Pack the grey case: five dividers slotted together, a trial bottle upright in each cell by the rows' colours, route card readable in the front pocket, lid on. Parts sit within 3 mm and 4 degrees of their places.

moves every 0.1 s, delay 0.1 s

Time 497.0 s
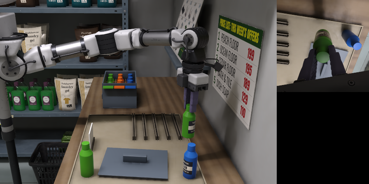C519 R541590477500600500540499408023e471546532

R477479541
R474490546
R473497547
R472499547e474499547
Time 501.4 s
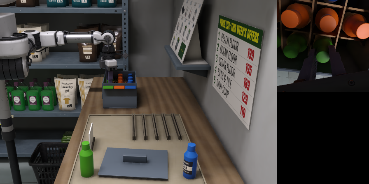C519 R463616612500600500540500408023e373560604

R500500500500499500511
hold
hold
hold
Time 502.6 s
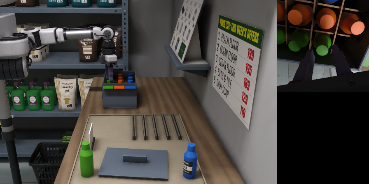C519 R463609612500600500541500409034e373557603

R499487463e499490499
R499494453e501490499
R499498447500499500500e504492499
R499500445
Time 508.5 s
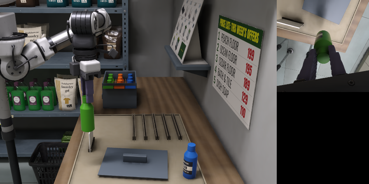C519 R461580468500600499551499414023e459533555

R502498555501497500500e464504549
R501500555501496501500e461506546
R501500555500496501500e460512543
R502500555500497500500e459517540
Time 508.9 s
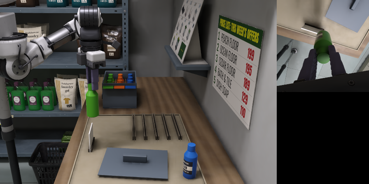C519 R461579492500600500556500417023e444536576

R502500555500497500500e454512536
R502500555501497500500e447500531
R502500555501497500500e445497526
R502500555501496500500e445495520
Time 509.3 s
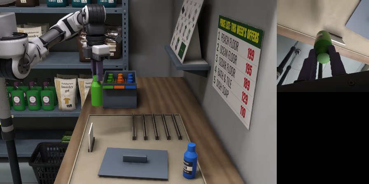C519 R462579516500600500560500420023e423540592

R502500555500496500500e447496515
R502500554500497500500e453501512
R502500554500497500500e455497507
R502500555501497500500e461498504
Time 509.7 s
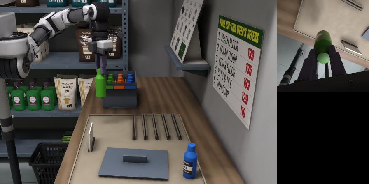C519 R463579540500600499564499423023e400540600

R502500555501496500500e468505504
R502500554500496500500e471501501
R502500555500497500500e473494498
R502500555501497500500e479498499
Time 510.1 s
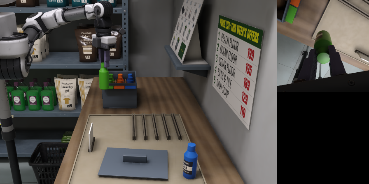C519 R463579564500600499568500426023e384540601

R502501554501497500500e485505501
R503501554501497500500e490506501
R502501552500496500500e494506501
R502502543e497505501
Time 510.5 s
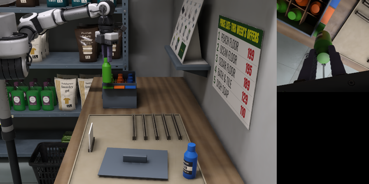C519 R464580588500600500571500430023e377541601

R502503530501498500500
R502502517
R501500506
hold
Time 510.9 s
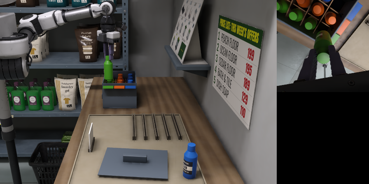C519 R464581600500600500573500432023e376543601

hold
hold
R500509500
R500520500
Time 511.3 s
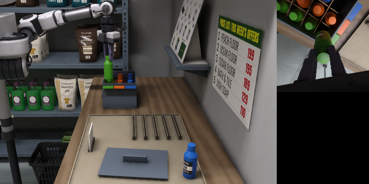C519 R464581600500600500573500432023e377543601

R500532500
R500539499e495520504
R499543499e495519503
R500542500e496518502
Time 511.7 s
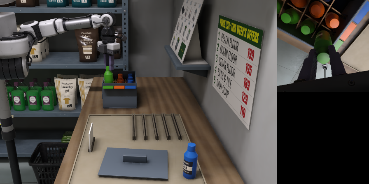C519 R464596600500600500573500432023e375550603

R500538500
R500532500
R500524500
R500517500
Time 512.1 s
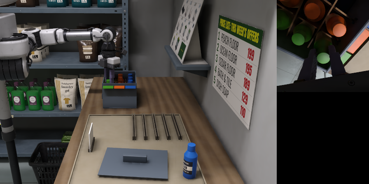C519 R464612600500600500573500432023e374558604

R500509500
hold
hold
R500500500500500500510
R500500500500500500507
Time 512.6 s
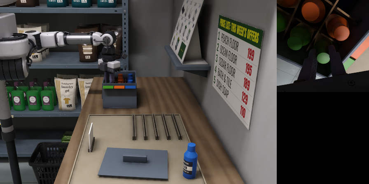C519 R464615600500600500573500431023e374560604

hold
hold
R500498500
R500492500
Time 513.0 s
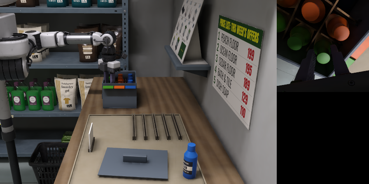C519 R464615600500600500573500431030e374560604

R500486500
R500479500e500486499
R500476498500500500512
R505481490500501500500
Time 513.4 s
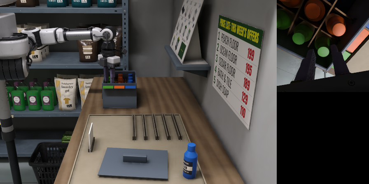C519 R464608600500600500573500432030e374557604

R510490480500503500500
R517495467500505500500
R522498456500507500500e528496501
R525500451500508500500e534495500
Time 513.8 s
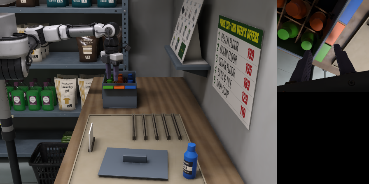C519 R470604589500600500569500428042e380554604

R525500451500508500500e538495498
R525500451499507500500e540497496
R525500450499507500500e541497494
R525500450500508500500e544498491
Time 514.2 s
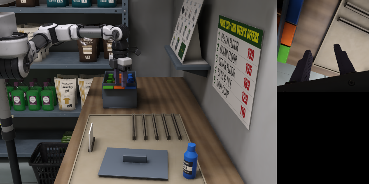C519 R481604567500600500560500420042e396552603

R525500451500508500500e545497488
R525500451499507500500e544498486
R525500451499507499500e544499483
R524500451500508499500e545499479
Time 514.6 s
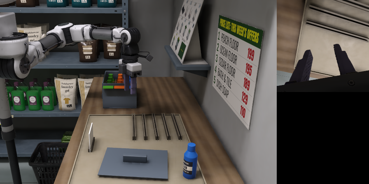C519 R492604545500600500551500414042e416551598

R525500451500508500500e544497476
R525500451500507500500
R525500451500507499500
R524500451500508499500
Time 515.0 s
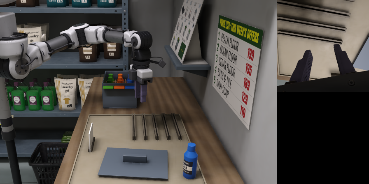C519 R503604524500600500540500409042e436550587

R524500451500508500500e538500465
R524500451499507500500e536499462
R525500451499507500500e533499460
R525500451500507499500e531499457
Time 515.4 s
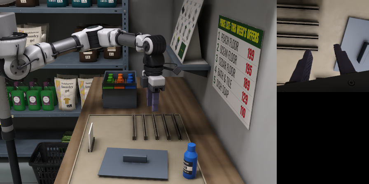C519 R514604502499600500530500405042e453550572

R525499450500508499500e528502456
R524500451500508499500e526502453
R524500451500507499500e522502452
R525500451500507499500e520503448
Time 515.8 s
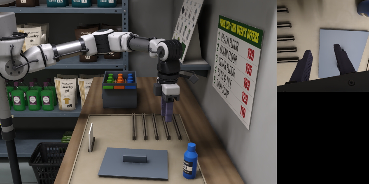C519 R525604481500600500518500402042e466551552

R525500451500508500500e517504444
R524501453500508500500e512502444
R522501456499507499500
R517501467499505499500
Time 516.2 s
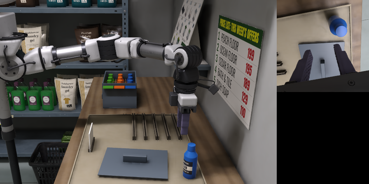C519 R535604460499600501507501400042e473552528

R512501479500503499500
R507500491
R502500497
hold
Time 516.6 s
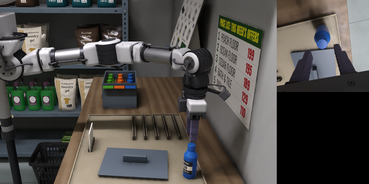C519 R540604452500600500503500400042e474553513

hold
R500506501
R500513501
R501519501
R501520500
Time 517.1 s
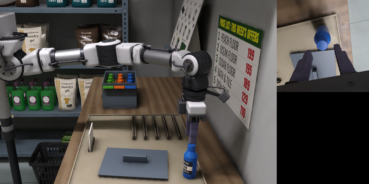C519 R539607452500600500503500400042e474555514

R500517500
R499512500
R500506500
hold
